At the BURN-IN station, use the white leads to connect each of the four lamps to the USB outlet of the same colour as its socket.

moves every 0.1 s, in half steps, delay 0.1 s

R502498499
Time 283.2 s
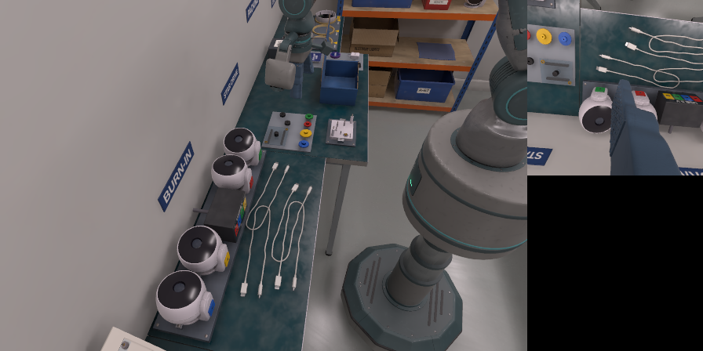C549 R516631438499600501462500408090e590512411

B499502500
B497508500
B494516500
B492524500
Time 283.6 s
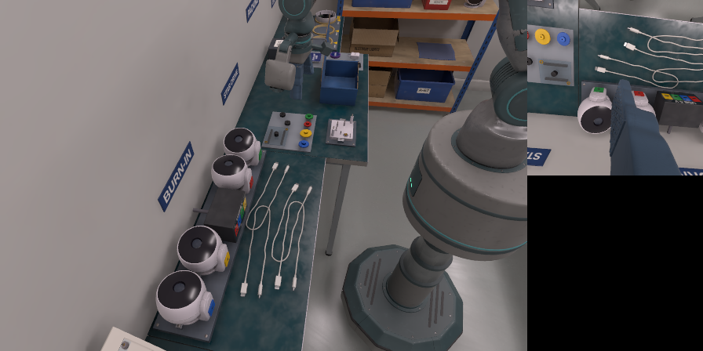C549 R516631436499600500462500408090e590512409

B489532500
B486539500
B484545500
B482550500
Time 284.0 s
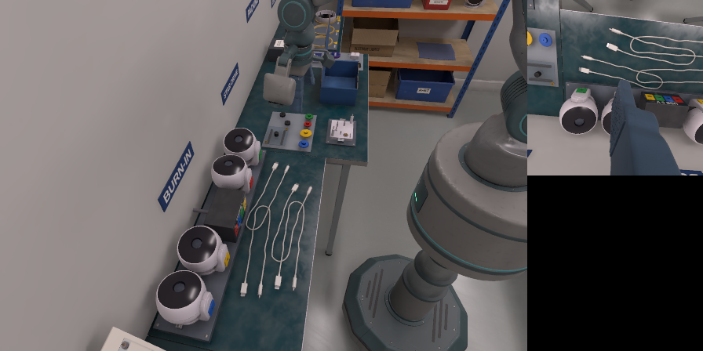C549 R515631420499600500462500408090e589512395

B480555499
B479560499
B478563500
B477565500
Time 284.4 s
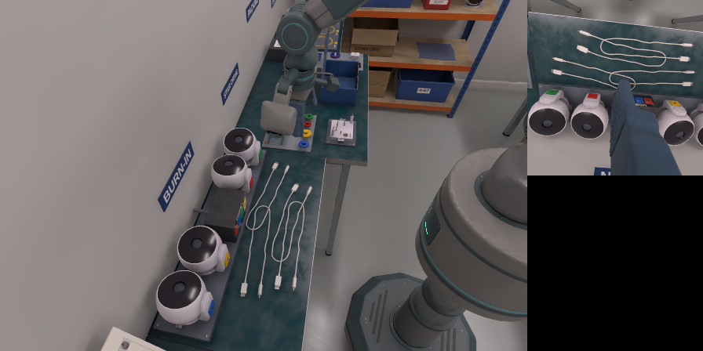C549 R514631394499600500461500408090e588512370

B477566500
B477567500
B477566500
B477564499
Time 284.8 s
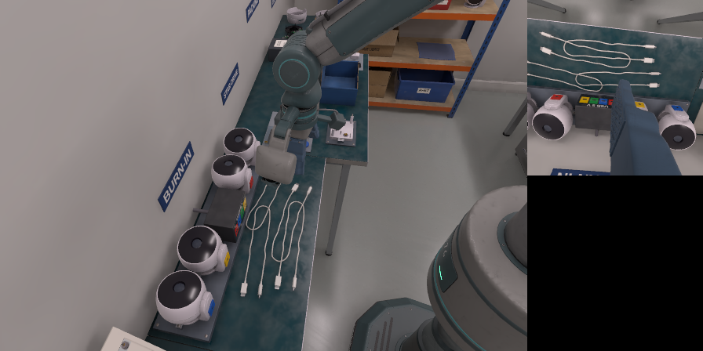C549 R512631363499600500461500408090e586512340

B478561499
B479557500
B481552500
B483547500
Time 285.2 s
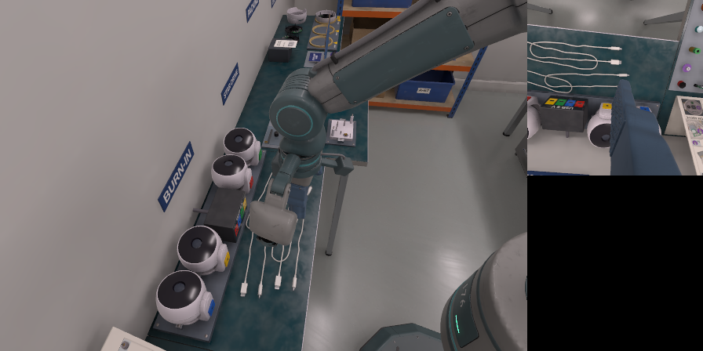C549 R510631335499600501461500408090e584512311

B486541500
B488534500
B491527500
B493520500
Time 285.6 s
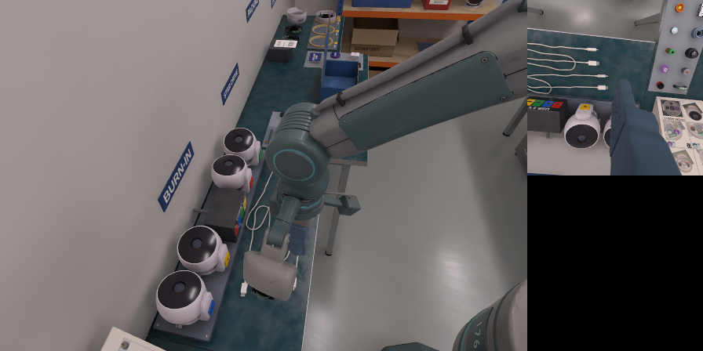C549 R509631317500600501461501408090e583513292

B496511500
hold
hold
hold
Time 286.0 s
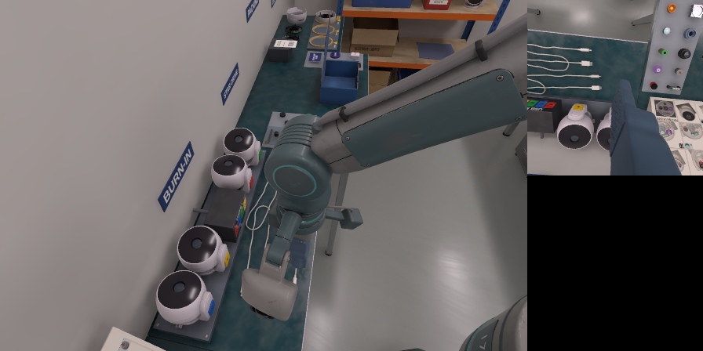C549 R509631313499600501461500408090e582513286

hold
hold
E503512
R503498501 E510538
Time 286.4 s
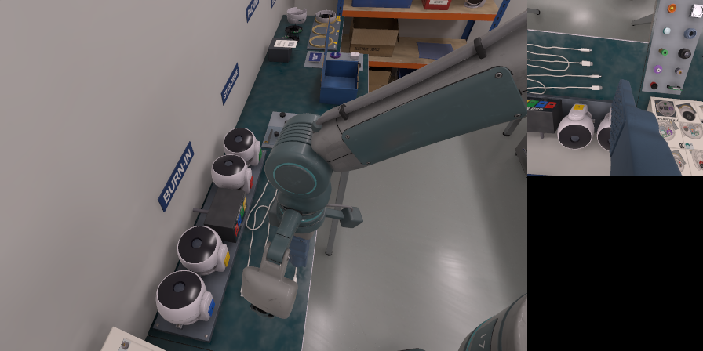C549 R509631313499600501461500408090e583512286

E518571
E525597
E527606
E524593
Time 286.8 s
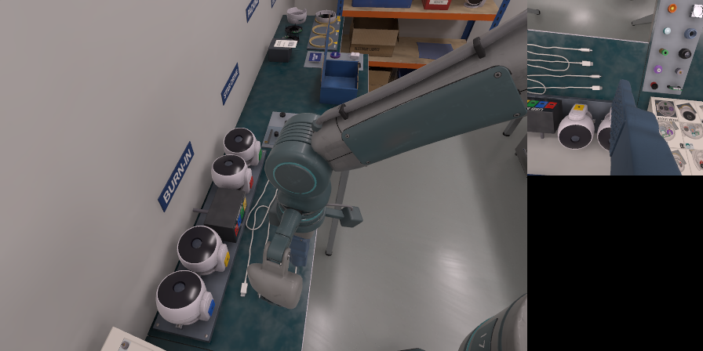C549 R509631314499600501461500408090e582512286

E516563
hold
hold
hold
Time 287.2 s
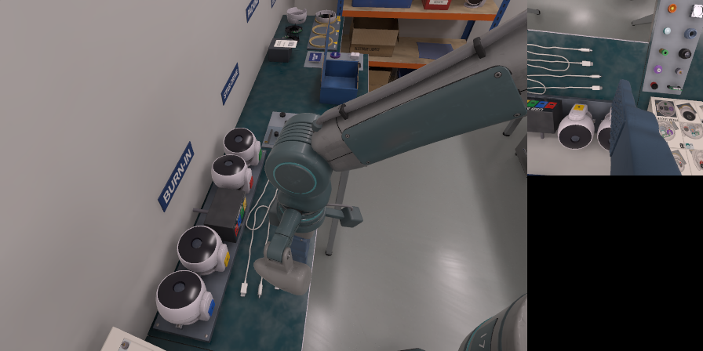C549 R509631314499600501461500408090e582512286

hold
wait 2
R502498519497518508460
R501498543494536516460
R503496561490554525460
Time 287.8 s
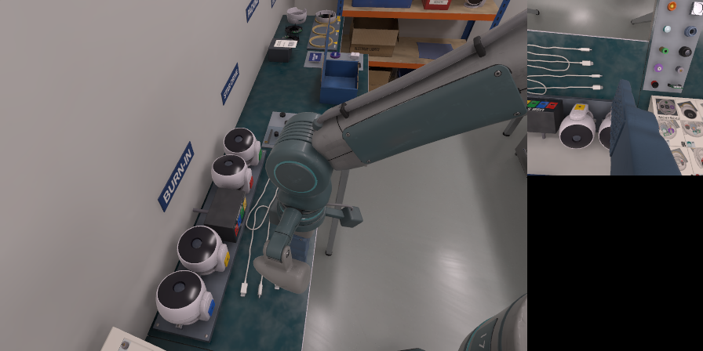C549 R509631315497600500456499410090e583512287

R501496569488568530460
R501494572490576533483
R498494569490578533500
R498494566489580532500
